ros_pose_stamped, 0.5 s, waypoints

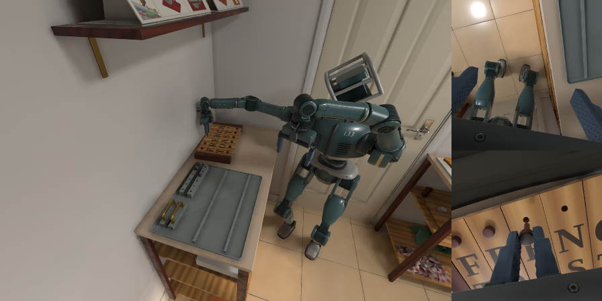R 322 -731 104, 0 0 -100, -90 -43 0, 16. L 480 -34 359, 0 0 -100, 0 -100 0, 110. Base. Camera 1099 212 854, -57 -56 -60, -70 72 -1
right_pose: {position: {x: 0.3218, y: -0.7310, z: 0.1045}, orientation: {x: 0.846, y: -0.533, z: -0.001, w: 0.001}}
right_gripper: {position: 0.0160}
left_pose: {position: {x: 0.4796, y: -0.0339, z: 0.3593}, orientation: {x: 1.000, y: 0.001, z: 0.000, w: 0.000}}
left_gripper: {position: 0.1100}
base: {forward: 0.0000, left: 0.0000, turn_left: 0.000}

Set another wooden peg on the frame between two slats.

right_pose: {position: {x: 0.3227, y: -0.7285, z: 0.0784}, orientation: {x: 0.846, y: -0.533, z: 0.005, w: 0.000}}
right_gripper: {position: 0.0001}
base: {forward: 0.0001, left: 0.0001, turn_left: 0.000}
